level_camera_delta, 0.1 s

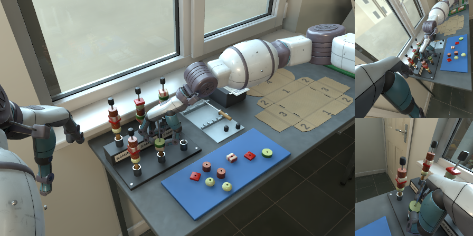R -78 687 726, -7 94 -33, -97 1 23, 17, tips 24 32 134, 26 83 136, 9 56 79. L -256 459 445, 0 100 0, -15 0 -99, 119, tips 22 14 152, 30 -130 154, 6 -130 154. Base. Camera 1576, -2 62 78, 100 3 0

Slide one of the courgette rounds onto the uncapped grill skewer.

R500497500500500500502t500498500i500500500m500500500 L500500500 B500500500
